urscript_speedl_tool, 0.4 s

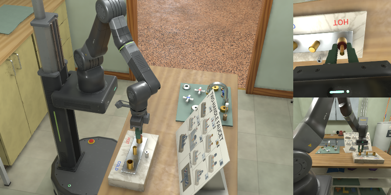R -38 1066 1136, 0 100 0, 22 0 98, 22. Base. Camera 1171, 0 61 79, 100 0 0

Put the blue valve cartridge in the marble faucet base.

speedl(in_tool([-0.001, 0.001, -0.027, 0.00, 0.00, 0.00]), a=5)
rq_move(203)
set_base([0.000, 0.000, 0.000])
